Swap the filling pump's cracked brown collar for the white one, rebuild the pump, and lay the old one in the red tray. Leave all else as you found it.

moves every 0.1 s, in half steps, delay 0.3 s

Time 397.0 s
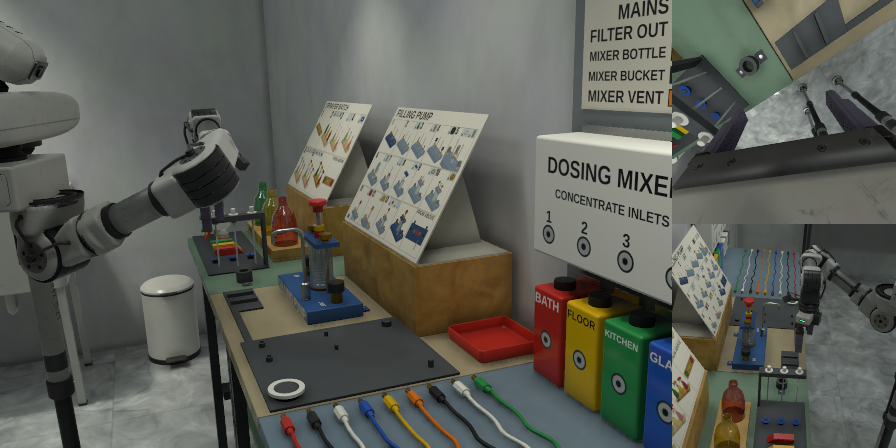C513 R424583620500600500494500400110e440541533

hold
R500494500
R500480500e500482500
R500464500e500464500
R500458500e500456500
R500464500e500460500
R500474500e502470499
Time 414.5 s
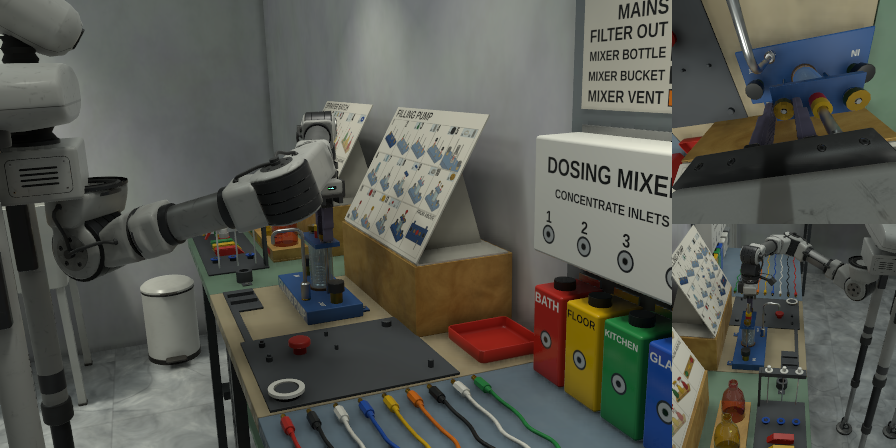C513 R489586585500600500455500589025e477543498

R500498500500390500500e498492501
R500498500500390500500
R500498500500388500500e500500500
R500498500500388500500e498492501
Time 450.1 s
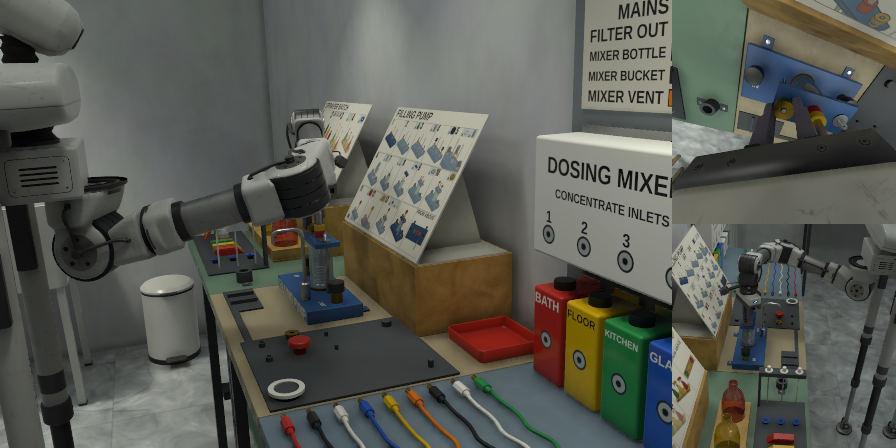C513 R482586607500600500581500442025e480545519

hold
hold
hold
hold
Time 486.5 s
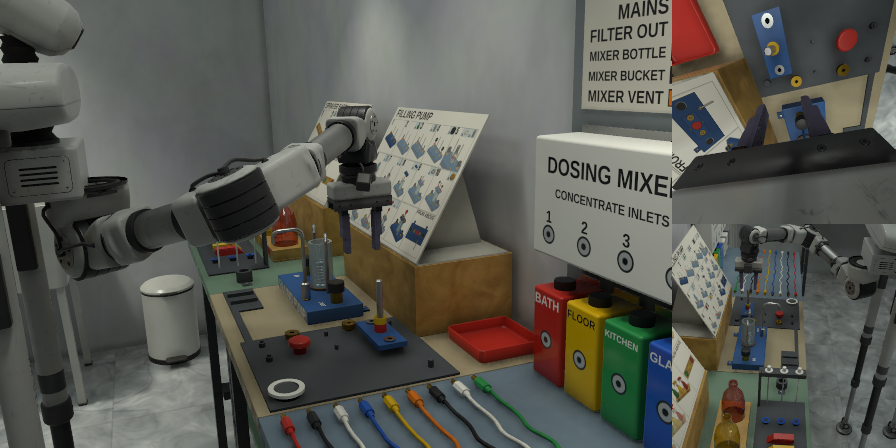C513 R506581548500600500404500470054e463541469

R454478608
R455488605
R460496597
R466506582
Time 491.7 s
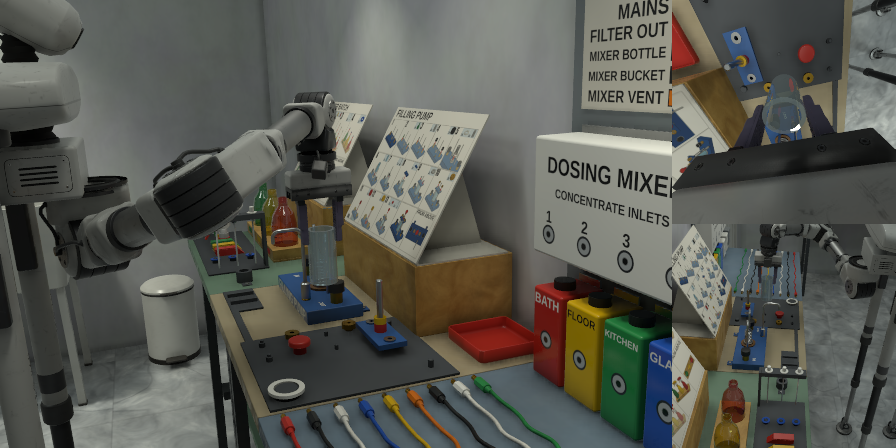C513 R488577535501600500405501470051e452537458

R488564432
R493566456
R498564475
R499548490
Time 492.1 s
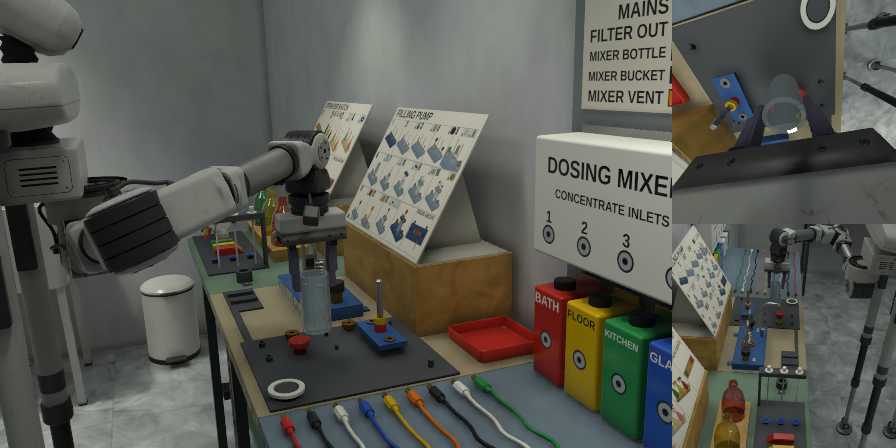C513 R485591515500600500405500470051e435543443

R499526498
R500510500
hold
hold
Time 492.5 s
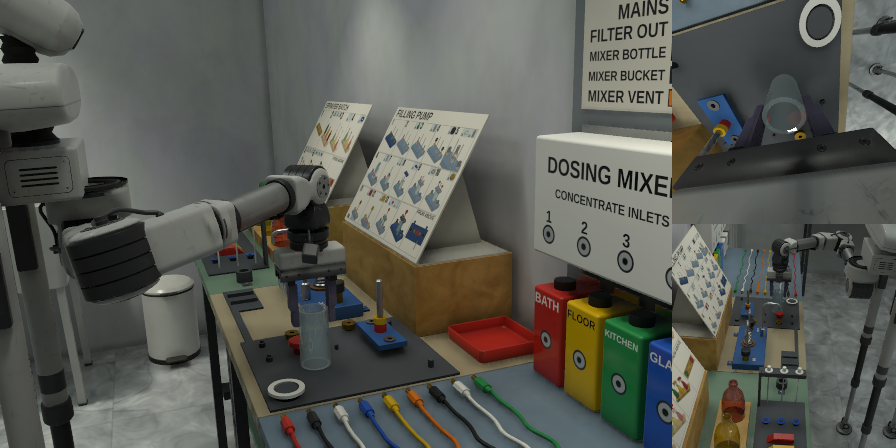C513 R484603510500600500405500470051e429551439

R500500500
hold
hold
hold
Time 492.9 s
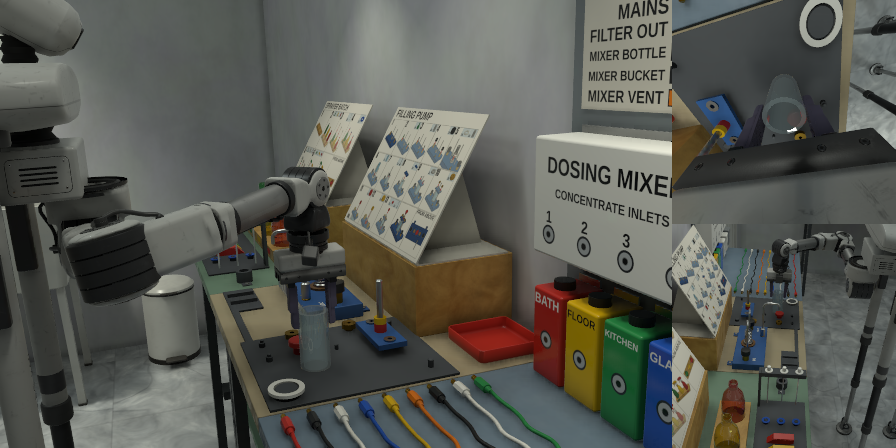C513 R484603510500600500405500470051e429551438

R500500500500500500511
hold
hold
hold
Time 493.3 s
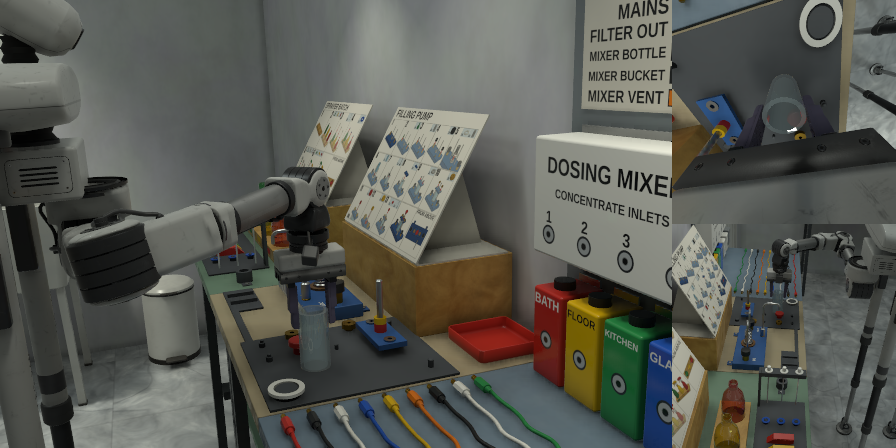C513 R484603510500600500405500470051e429551438

hold
hold
R501492502
R501472504
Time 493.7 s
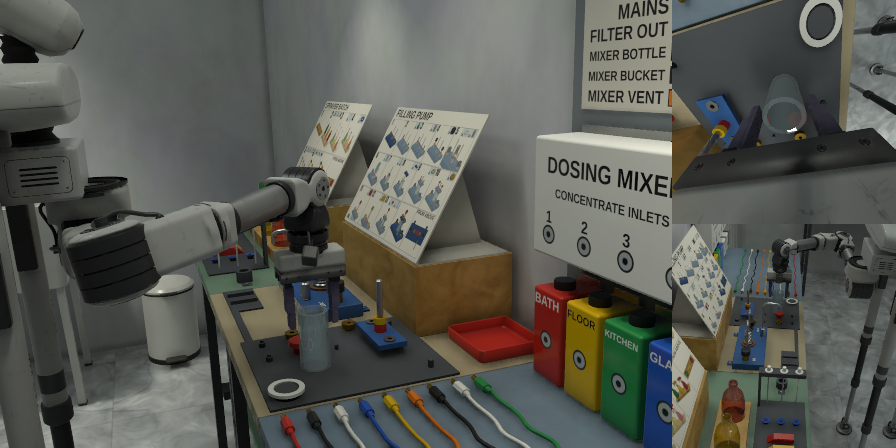C513 R484603510500600500405500470062e429551438

R500452513500500500509
R500438534
R501438557
R503448580
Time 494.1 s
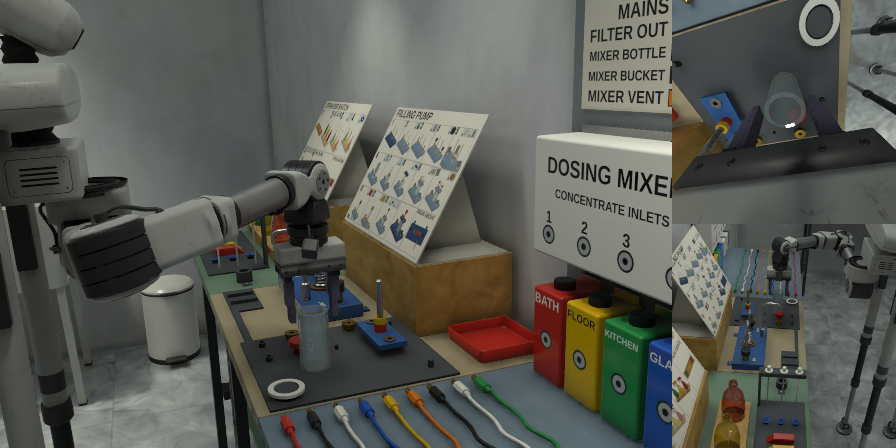C513 R484599511500600500404500470062e430550439

R503456597
R503456609
R501454616
R502454618500500500500
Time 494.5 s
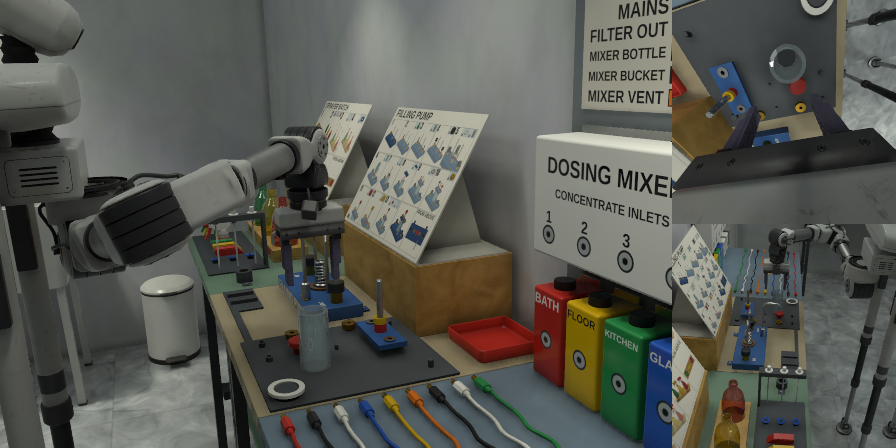C513 R484587525500600500405500470071e438542446

R502458618
R503466620e568484601
R502474623e568500605
R502482625e557496611
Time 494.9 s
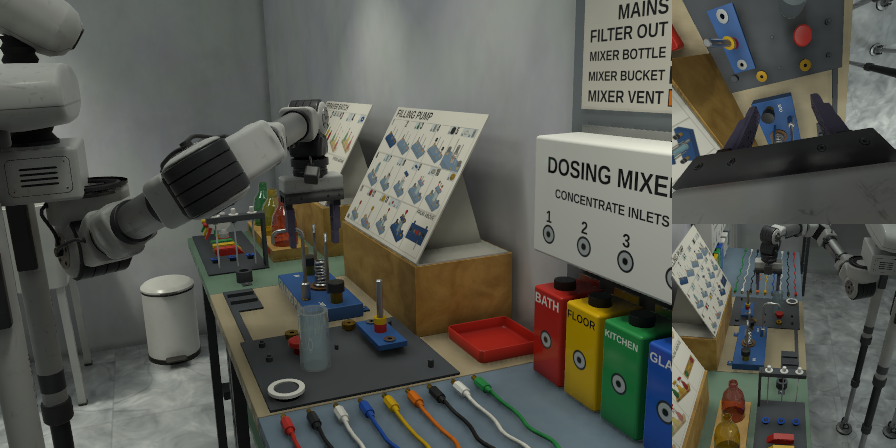C513 R485577550500600499405500470071e454531463

R500490619
R501496608
R501506593
R501524574
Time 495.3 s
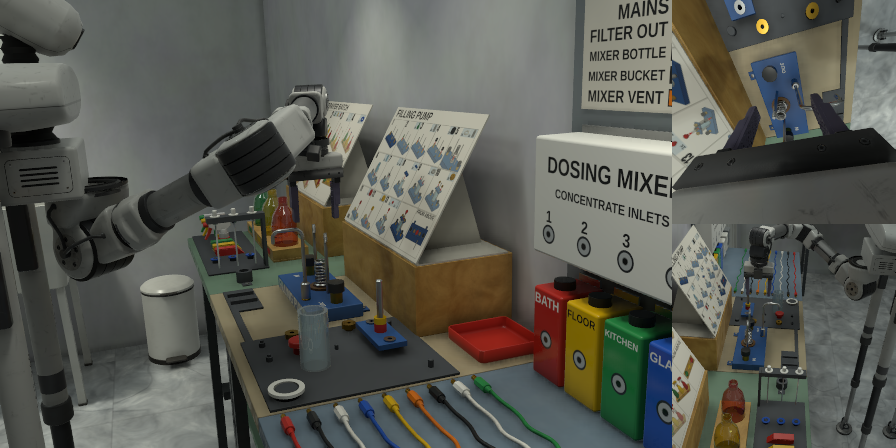C513 R485572577500600499404499470071e468528487

R502546552
R503566526502500499500
R501584508
R500596500
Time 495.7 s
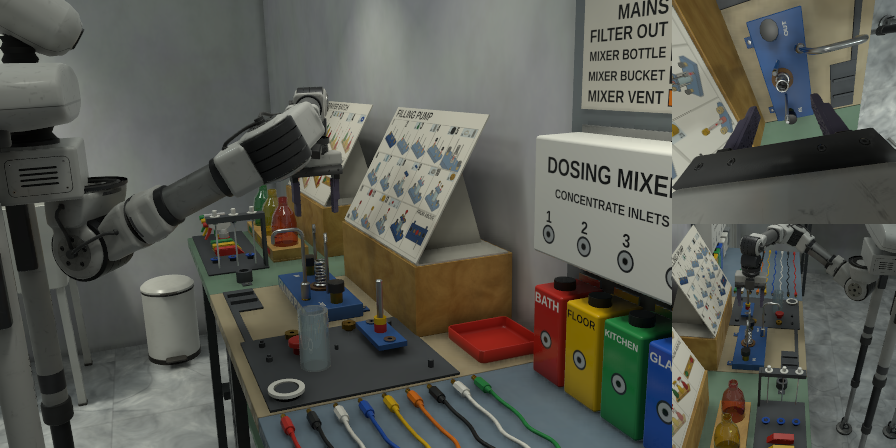C513 R485575595500600499404499470071e473528506

R502594499
R502570499
R500542500
R500518500
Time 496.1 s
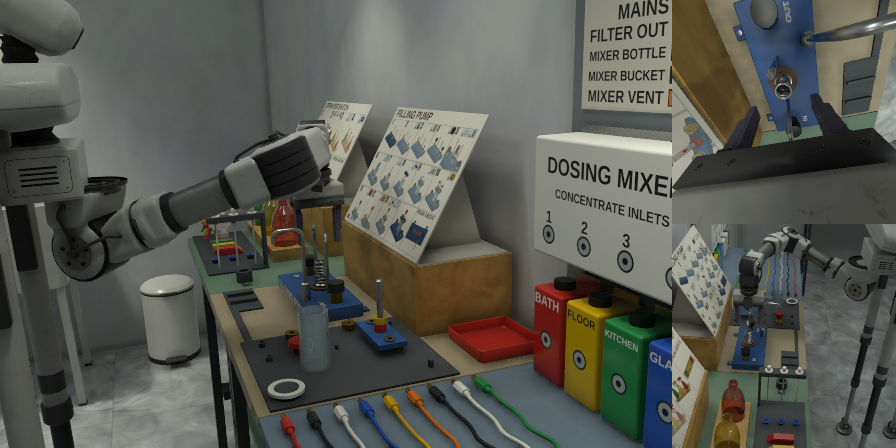C513 R485594598500600499405500470071e476535508

hold
hold
hold
hold
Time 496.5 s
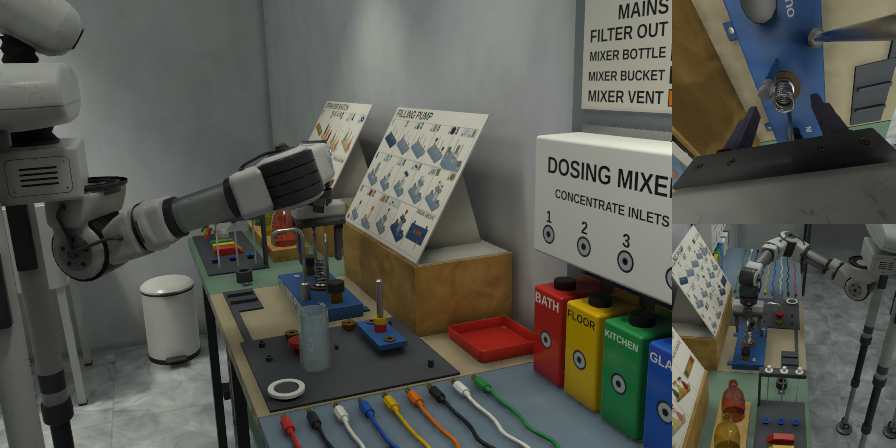C513 R486602598500600500405500470071e478540508

hold
hold
R500518500500500500496
R500536500
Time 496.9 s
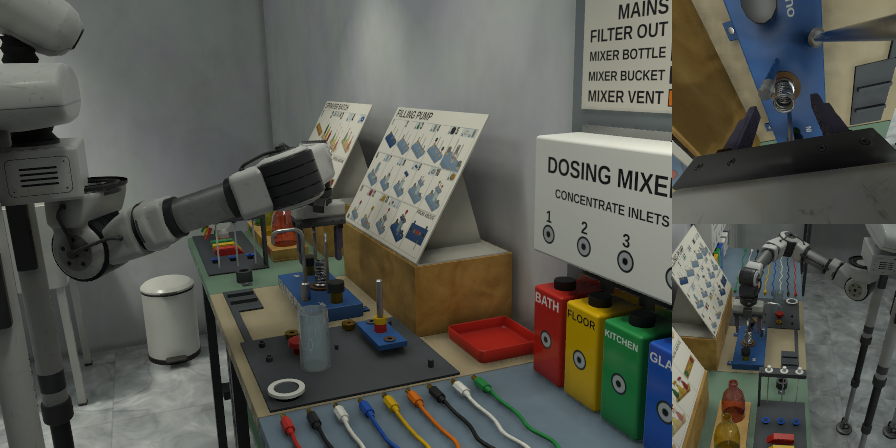C513 R486602598500600500405500470071e478540508

R498550501
R497556499
R498546501
R500532500
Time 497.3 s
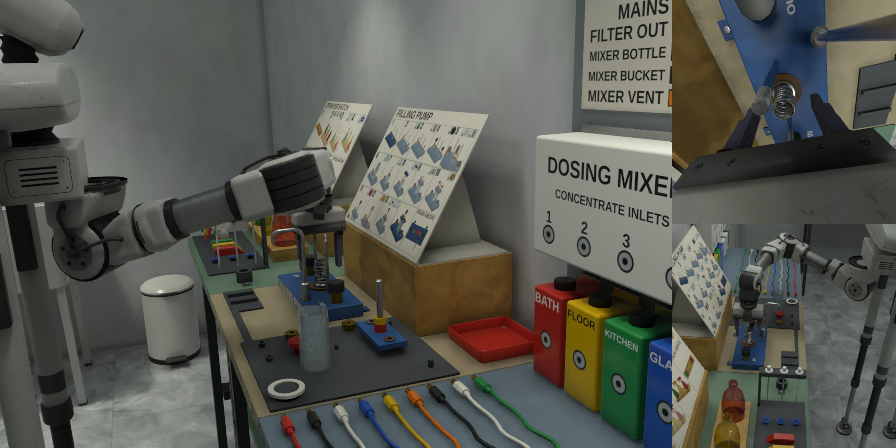C513 R486607598500600500405500470071e478542508

R500516500
R500508500
hold
hold
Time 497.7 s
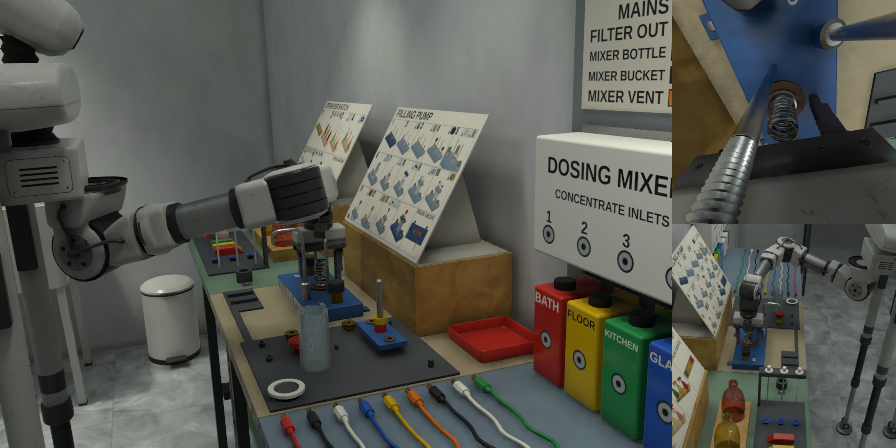C513 R485616598500600500405500470067e480546508

R500502500500500500486
hold
hold
hold
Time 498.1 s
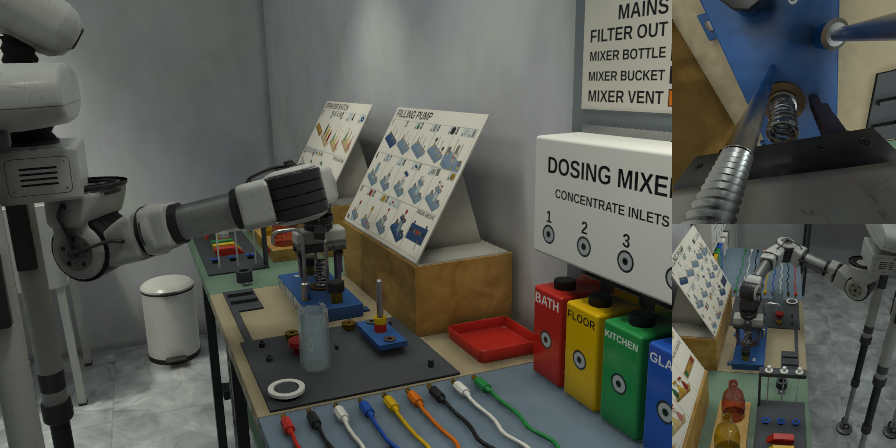C513 R485616598500600500405500470067e480546508

hold
hold
R500486500500500500494
R500470500
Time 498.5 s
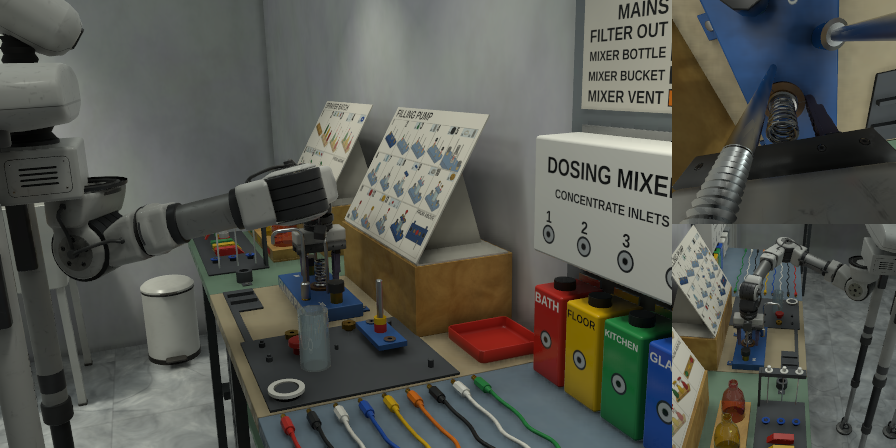C513 R485616598500600500405500470057e480546508

R500450500
R500434500
R500410500
R500388500
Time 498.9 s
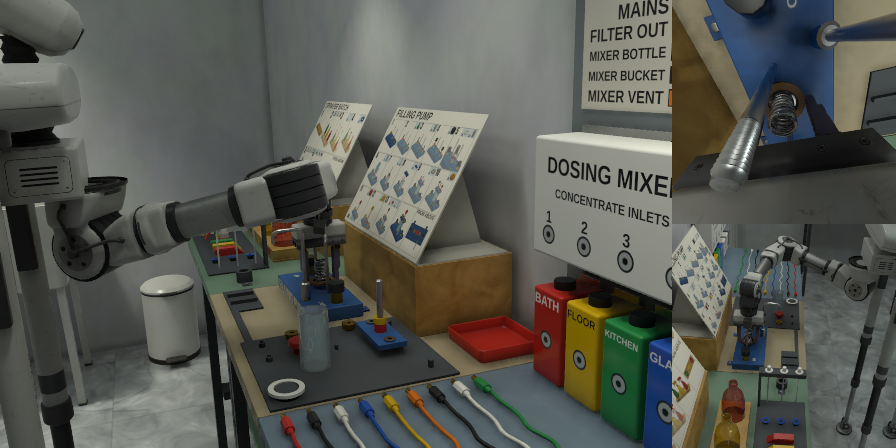C513 R485612598500600500405500470057e479545508

R500384500
R501394496
R506410481
R512426462
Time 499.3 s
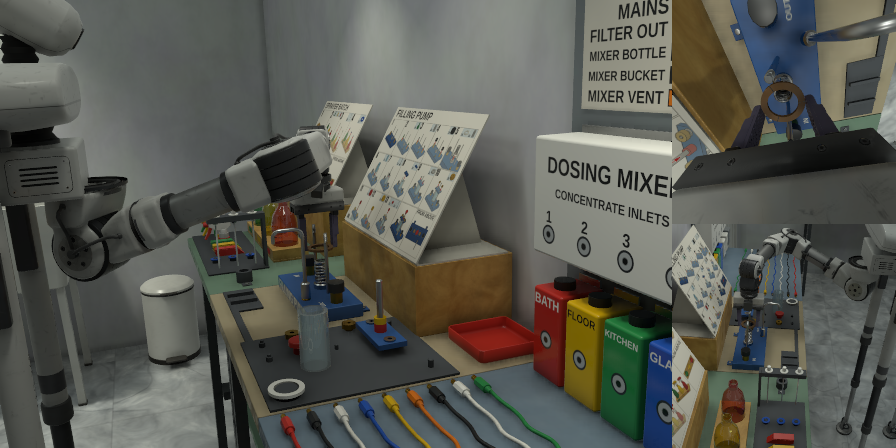C513 R485591598500600500405500470057e477536508

R520452438
R526476418
R533494401
R536502387
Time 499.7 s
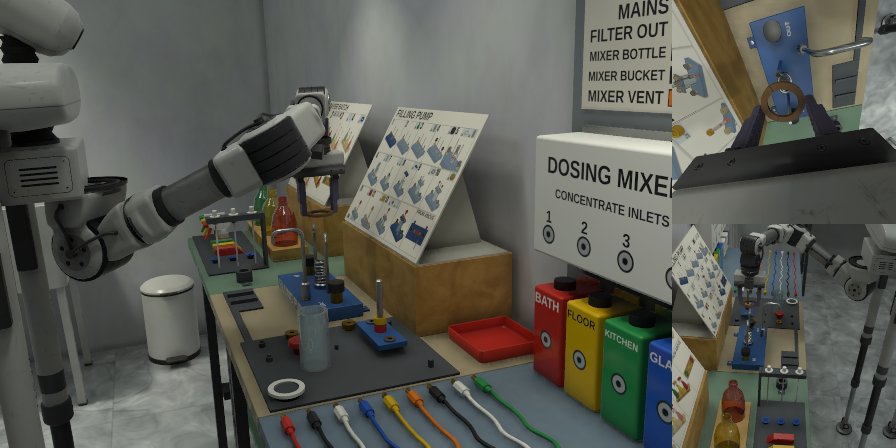C513 R487572592500600500404500470057e473528505

R536508381
R535512379
R535518379
R533520380
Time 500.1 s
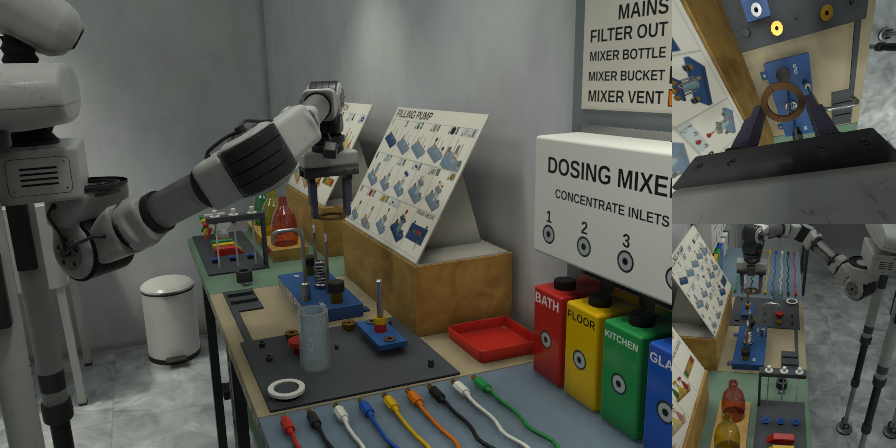C513 R494571569500600501404500470057e468529487

R531520380
R531520380
R532522382
R532528387e447508447
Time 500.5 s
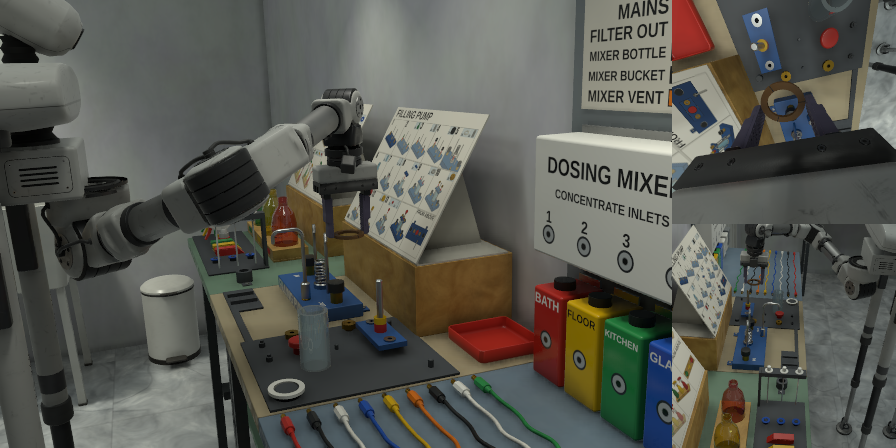C513 R501575543500600501404500470057e460535468

R531542396e448498455
R528558405e459514462
R525580421
R520598438
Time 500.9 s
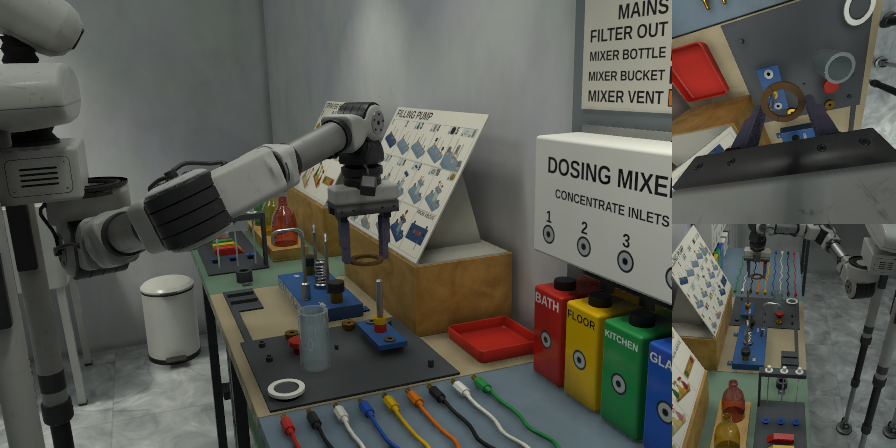C513 R508581517500600500404500470057e449540454

R514612457
R508616474
R505602490
R501580497
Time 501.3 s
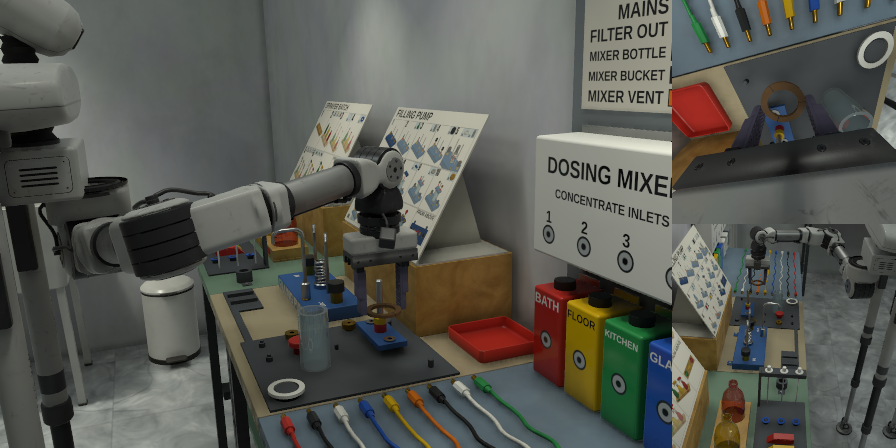C513 R513599501500600500404500470057e442547447

R500552500
R500528500
R500512500
hold
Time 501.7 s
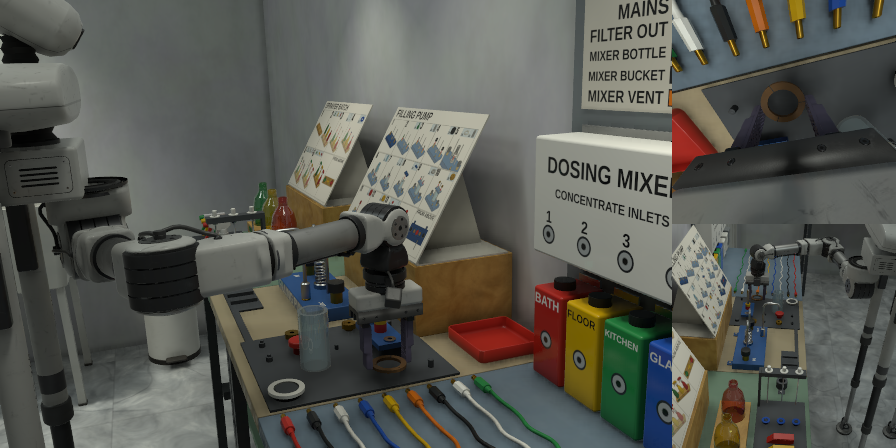C513 R513620499500600500405499470057e442558445

hold
hold
R500500500500500500510
hold
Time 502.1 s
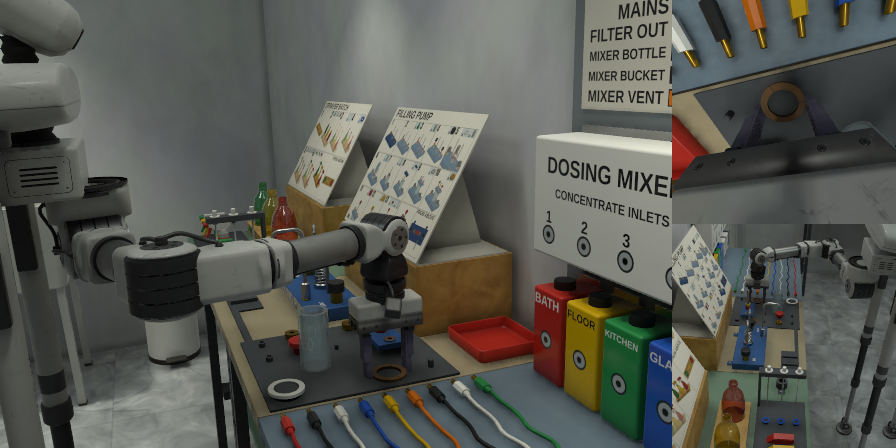C513 R513622499500600500405500470057e442560444

hold
hold
R498488501
R497468499
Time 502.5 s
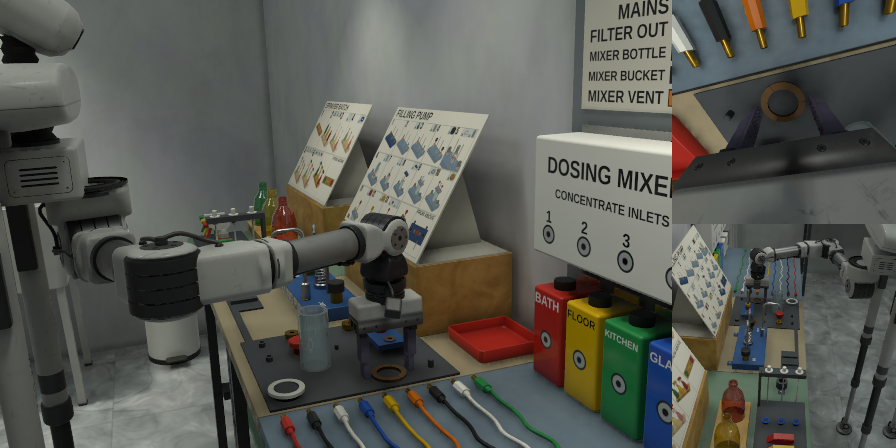C513 R513622499500600500405500470067e442560444

R485452495500500500510
R467448491
R448458485
R433474479
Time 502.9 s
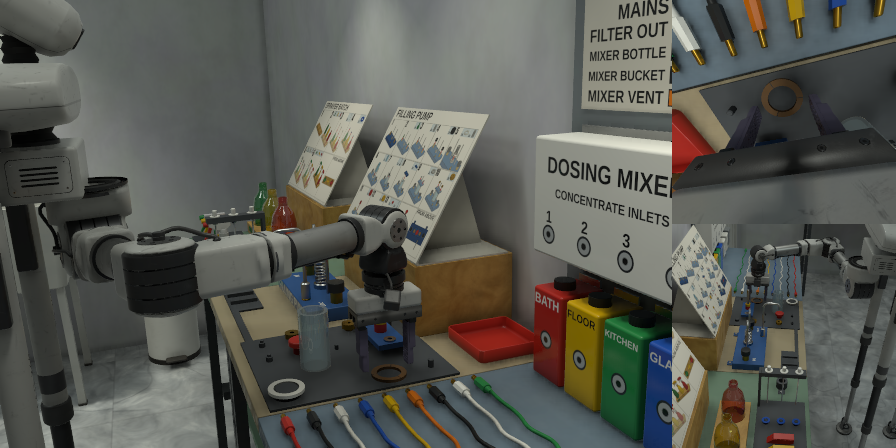C513 R513618499500600500405500470074e442558444

R417486475
R403492471
R398492471
R407494472
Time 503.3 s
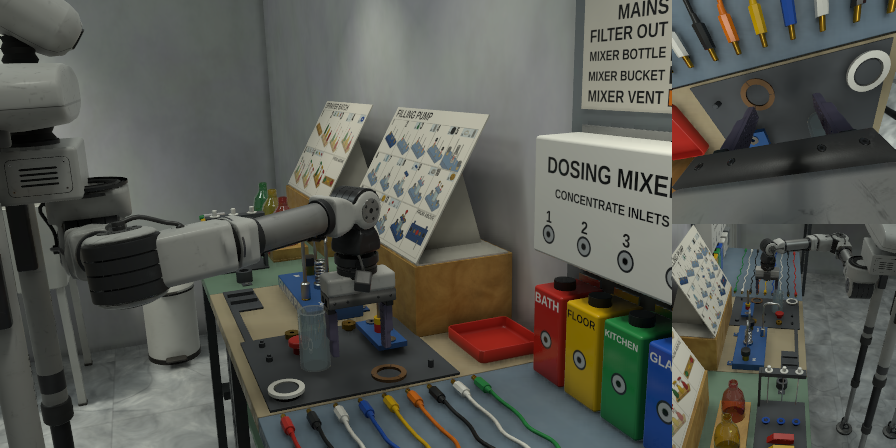C513 R500610496500600500405500470077e432553440

R424500476
R441512483e442518487
R460522489e464518494
R478530493e482516498
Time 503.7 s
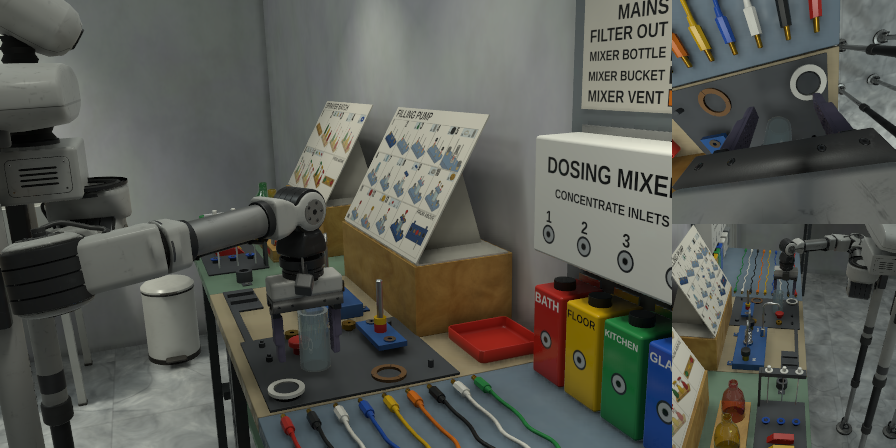C513 R480608489501600500405501470077e412552432

R492526496
hold
hold
R500500500
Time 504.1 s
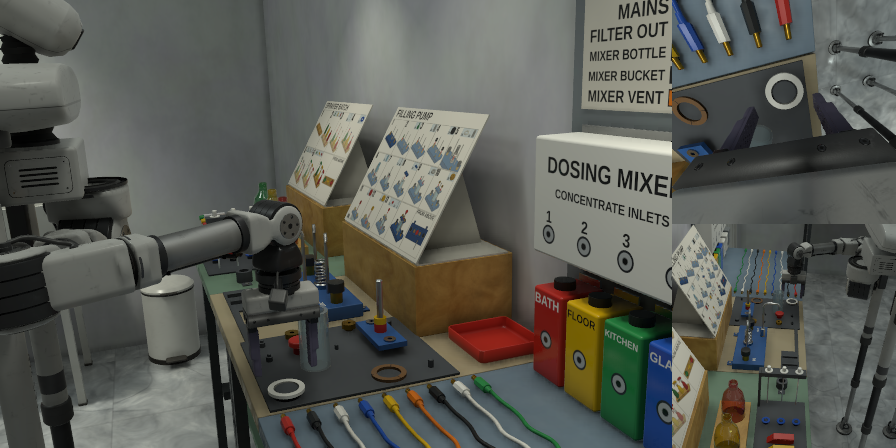C513 R473613487500600500405500470077e403556430

hold
hold
hold
hold
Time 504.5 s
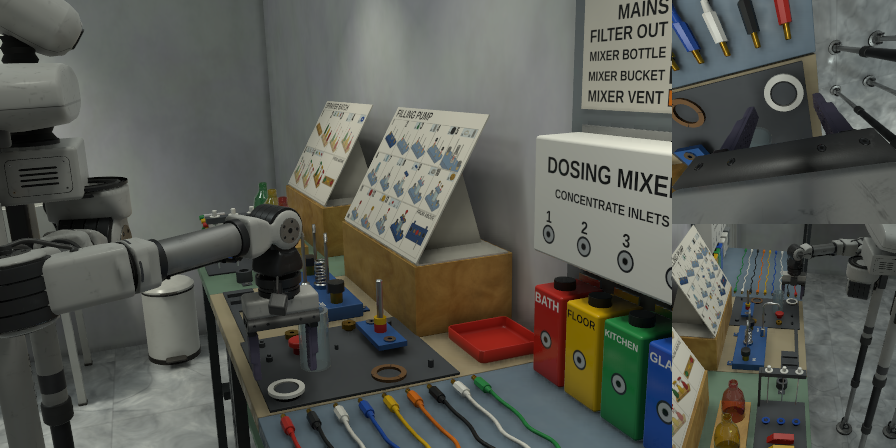C513 R473614487500600500405500470077e403557430

R499514498501500502490
R499528498
R499528498500500500500
R499522498
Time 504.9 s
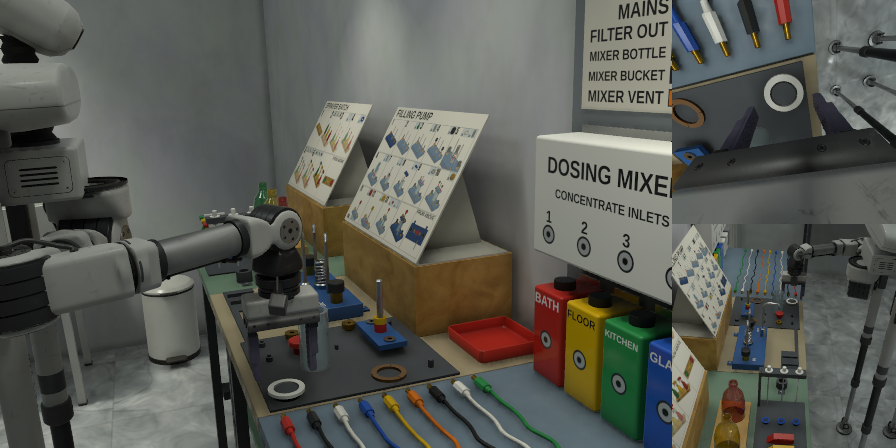C513 R473614487500600500405500470077e403557430

R499514498
R499506498
hold
hold
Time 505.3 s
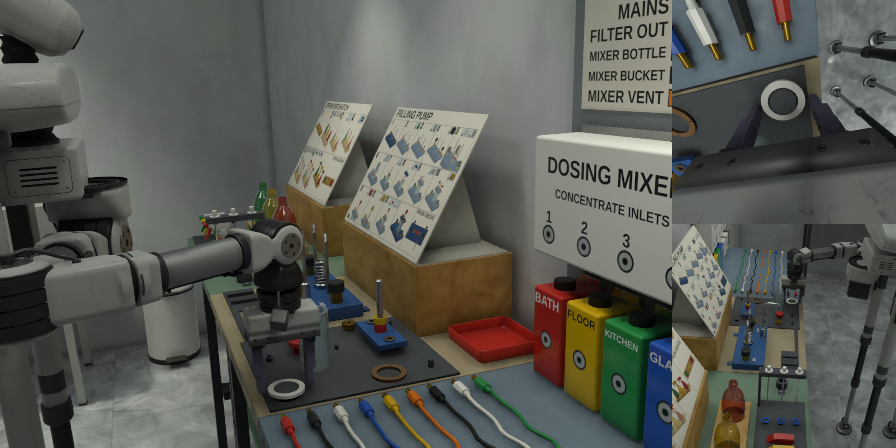C513 R472620487500600500405500470067e402559430

R500500500500500500486
hold
hold
hold
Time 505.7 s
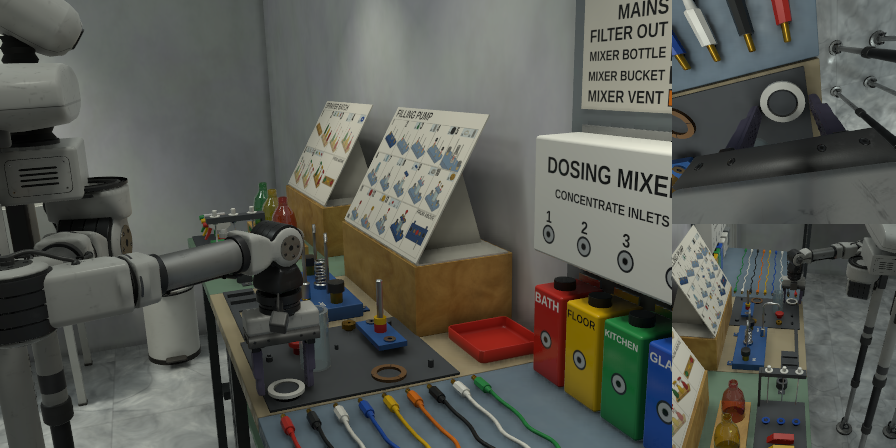C513 R472620487500600500405500470067e402560430

hold
hold
R500484500500500500494
R500466500
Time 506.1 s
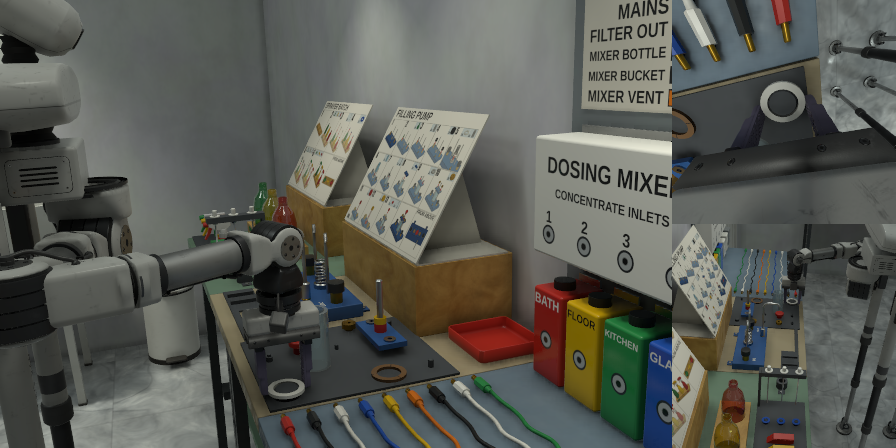C513 R472620487500600500405500470057e402560430

R500440500
R501420502
R501408504
R501404510
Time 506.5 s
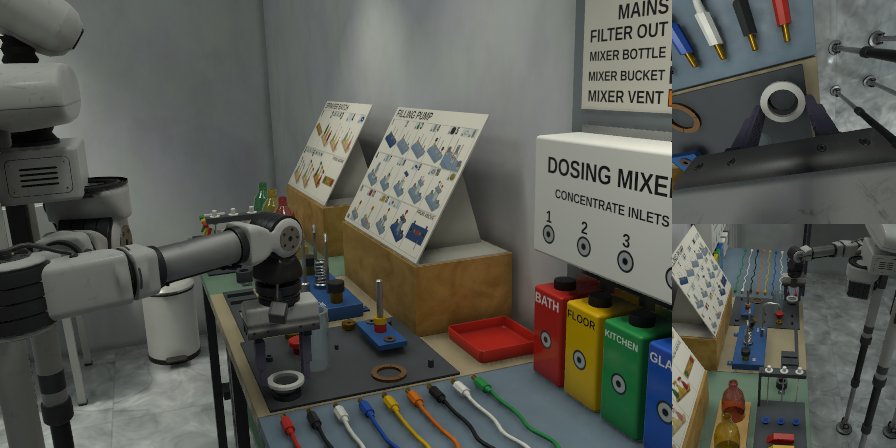C513 R472615487500600500404500470057e402558430

R507412531
R513426555
R519448578
R522464596
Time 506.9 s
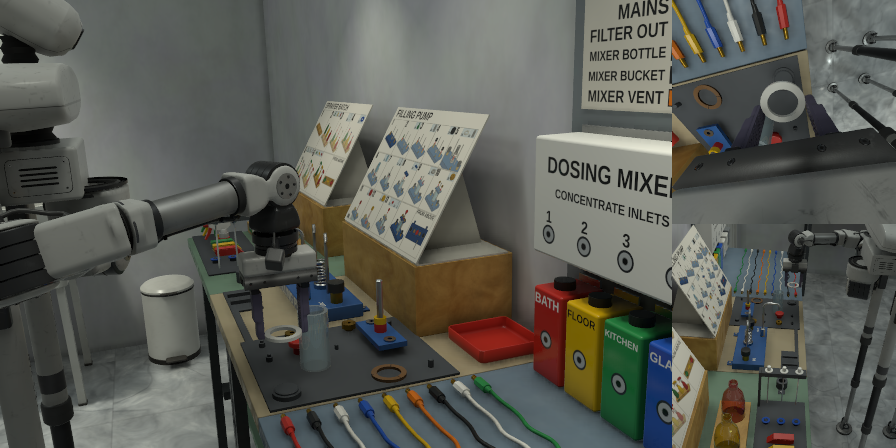C513 R473595488500600500404500471057e402548431

R527472609
R527472618
R529472621
R529472623e611484573
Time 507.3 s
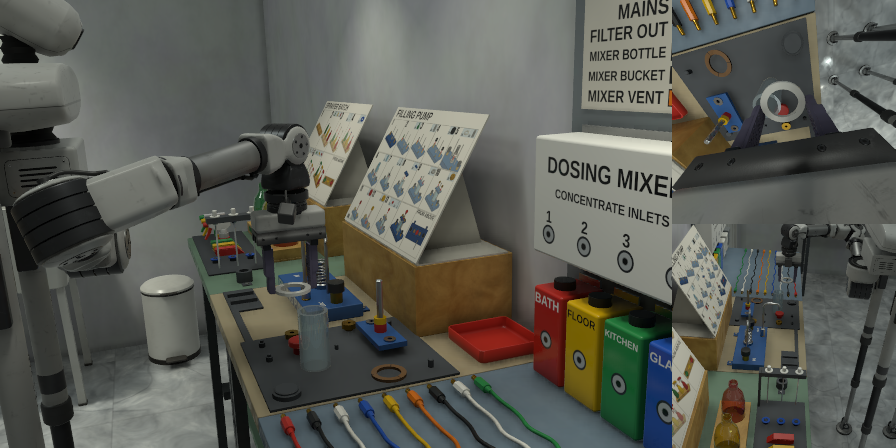C513 R477584506500600500404500470057e417538437

R529472621e607494580
R529474621e596488589
R527472622e594500596
R523474623e583498602
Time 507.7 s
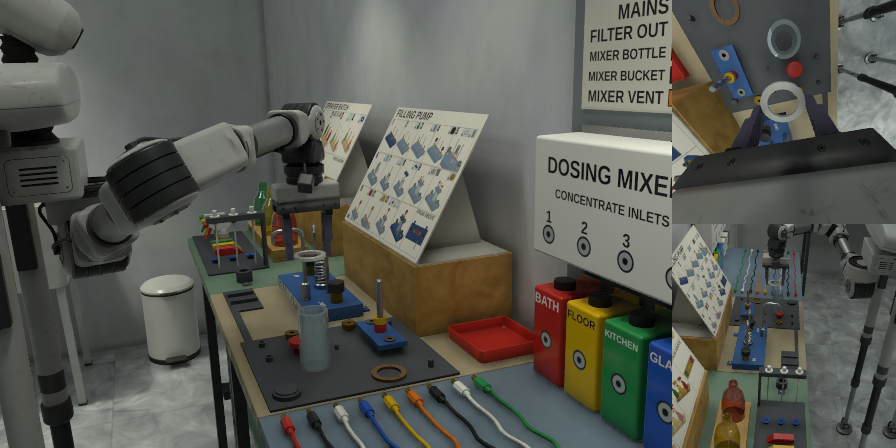C513 R483578533499600500405499470057e440530451

R515480624e564484607
R507484625e549478608
R495488623501500497500e552504609
R489496617e548518604
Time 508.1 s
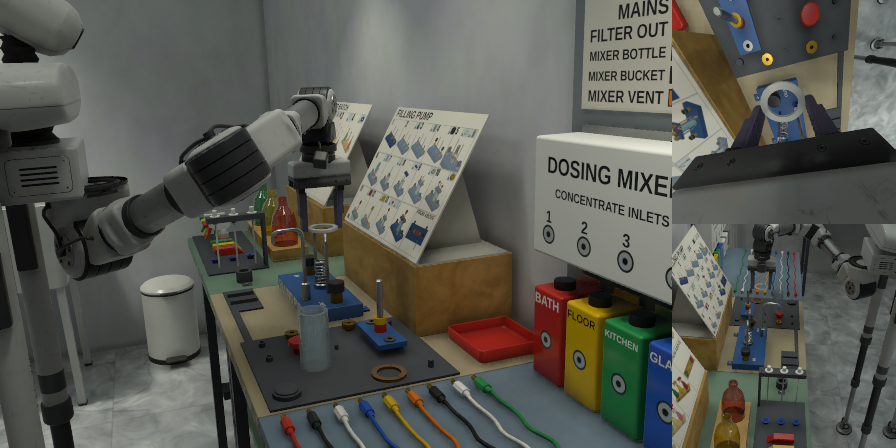C513 R489573559499600500404499470057e460529472

R486510603e533512592
R484526586e521506575
R487550560e518518549
R495574538
